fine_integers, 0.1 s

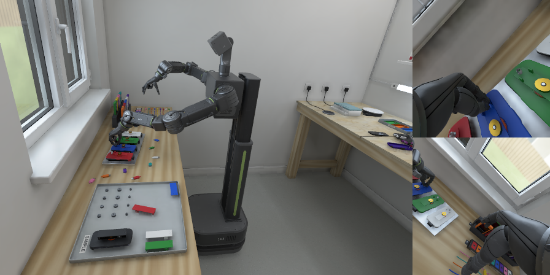R 481 -267 1082, 0 -1 -100, 100 0 0, 81, tips 13 -11 103, 20 90 104, 5 89 105, -8 34 55, -18 33 50. L 675 55 857, 0 0 -100, -99 13 0, 0, tips 13 -32 105, 19 -40 105, 5 -47 106, -8 -35 50, -18 -34 45. Base. Camera 416 1402 1525, -18 -89 -42, -98 17 8
48109,-26749,108208,22151,22234,-74,8060,1269,-1073,10316,1998,8955,10389,507,8912,10497,-795,3418,5517,-1797,3288,5016,67490,5479,85661,-20669,23631,-17,0,1251,-3201,10451,1939,-4006,10488,460,-4697,10613,-813,-3467,5018,-1806,-3410,4527,0,0,0

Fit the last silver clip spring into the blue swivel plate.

48116,-26748,108208,22146,22228,-80,8012,1272,-1077,10335,1994,8951,10391,504,8931,10494,-795,3444,5455,-1789,3293,4957,67484,5470,85654,-20673,23630,-15,0,1250,-3092,10451,2006,-4194,10541,460,-4806,10611,-823,-3482,5093,-1788,-3412,4518,-5,-2,2
